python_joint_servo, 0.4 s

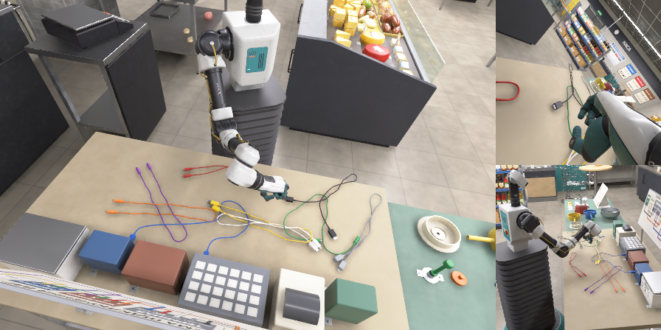R joints 37 -1 87 50 -99 -74, 563 -65 81, 23 23 -95, 0 97 23, 6, tips 17 32 106, 18 62 108, 6 43 74, -10 41 66, -22 39 59. Torso joints 328. Base. Camera 1044 -401 910, -61 26 -75, 32 95 7
arm.servo_j([0.637, -0.025, 1.517, 0.865, -1.729, -1.298])
arm.gripper.move(0.006)
arm.move_thumb(0.017, 0.032, 0.106)
arm.move_index(0.018, 0.062, 0.108)
arm.move_middle(0.006, 0.043, 0.074)
arm.move_ring(-0.010, 0.041, 0.066)
arm.move_little(-0.022, 0.039, 0.059)
torso.move(0.328)
base.move(0.000, 0.000, 0.000)

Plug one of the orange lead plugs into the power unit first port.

arm.servo_j([0.511, 0.146, 1.705, 0.841, -1.568, -1.081])
arm.move_thumb(0.018, 0.032, 0.106)
arm.move_ring(-0.010, 0.040, 0.066)
arm.move_little(-0.021, 0.039, 0.059)
